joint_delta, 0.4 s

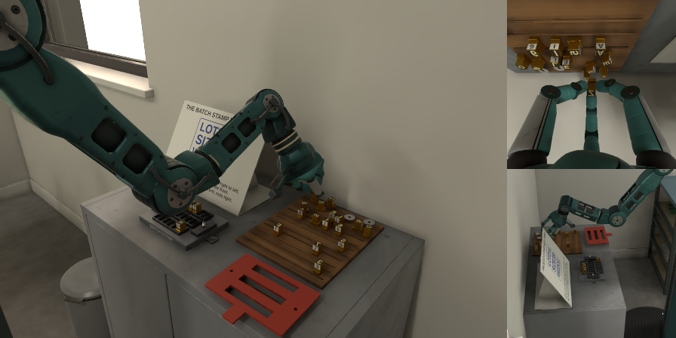R joints -14 30 85 -34 -98 -59, 643 74 994, 59 15 -79, 17 94 30, 13, tips 0 -15 152, 13 8 153, -12 7 152. Torso joints 764. Base. Camera 89 -520 1426, 49 76 -43, 84 -54 0

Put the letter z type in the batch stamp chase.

R442346688608477943487t500505498i495495497m503498499 B500500500
